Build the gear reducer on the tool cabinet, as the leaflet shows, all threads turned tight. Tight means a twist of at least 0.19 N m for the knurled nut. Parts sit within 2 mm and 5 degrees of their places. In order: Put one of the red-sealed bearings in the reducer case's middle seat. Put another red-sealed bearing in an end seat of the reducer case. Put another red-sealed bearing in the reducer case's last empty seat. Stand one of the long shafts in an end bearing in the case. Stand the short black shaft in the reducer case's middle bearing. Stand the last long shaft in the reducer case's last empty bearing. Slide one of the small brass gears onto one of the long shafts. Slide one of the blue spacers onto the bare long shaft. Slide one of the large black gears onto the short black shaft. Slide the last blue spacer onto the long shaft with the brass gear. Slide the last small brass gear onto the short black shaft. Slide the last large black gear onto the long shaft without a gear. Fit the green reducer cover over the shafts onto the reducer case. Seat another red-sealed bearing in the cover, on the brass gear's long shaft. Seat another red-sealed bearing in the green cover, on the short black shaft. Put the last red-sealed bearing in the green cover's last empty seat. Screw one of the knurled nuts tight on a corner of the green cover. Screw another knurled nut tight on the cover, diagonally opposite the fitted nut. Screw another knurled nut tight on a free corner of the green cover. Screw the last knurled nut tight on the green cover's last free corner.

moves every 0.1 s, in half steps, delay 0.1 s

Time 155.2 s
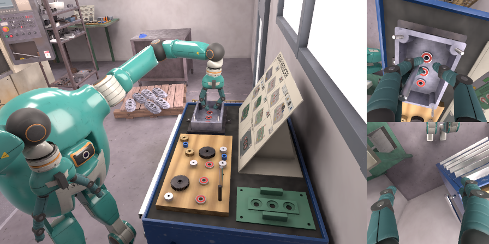C531 R423616349500600500559500581126t500425646i512574647m488574647e369577300 L520630490491600503599509494018t500518646i512483647m488483647e466578535

L501498498498536499500
L502500497498536499500
L500500496498536499500
L500500496500536500500
L502500497500536500500
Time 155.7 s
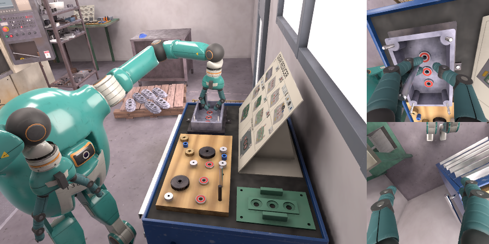C531 R423616349500600500559500581126t500425646i512574647m488574647e369577300 L520630489493600504592508461018t500518646i512483647m488483647e466578534

L502500497498536499500
L500500496498536499500i500501500
L500498496500536500500
L502498497500536500500m500501499
L502500497499536502500
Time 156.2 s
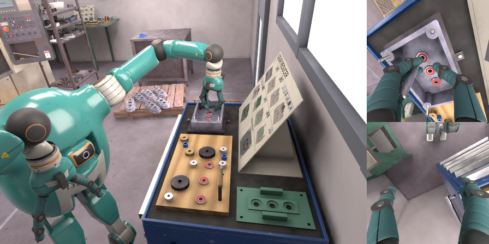C531 R423616349500600500559500581126t500425646i512574647m488574647e369577300 L521630488495600506573508432018t500518646i512483647m488483647e467578534

L502500497497534501500
L500500496498532499500
L499504497500524500500i500500499
L500506500500516500500
L500504500
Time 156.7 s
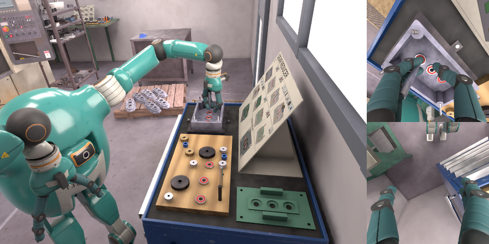C531 R423616349500600500559500581126t500425646i512574647m488574647e369577300 L521630487496600506550507414017t500518646i512483647m488484646e467577534

Lm500499501
hold
hold
Li500500501
hold
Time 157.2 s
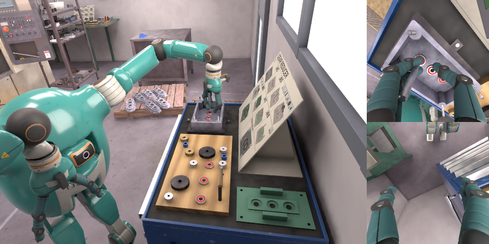C531 R423616349500600500559500581126t500425646i512574647m488574647e369577300 L521631487497600506547507412018t500518646i512483646m488483647e467577534

hold
hold
hold
hold
hold
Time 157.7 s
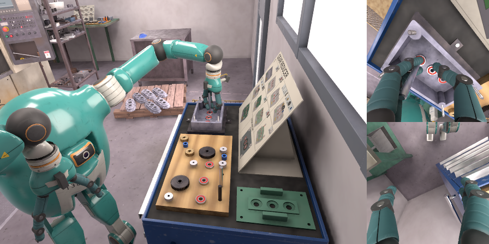C531 R423616349500600500559500581126t500425646i512574647m488574647e369577300 L521631487497600506547507412018t500518646i512483647m488483647e467577534

hold
L501506498
L501512498m500501500
L500512500i500500499
L500508500
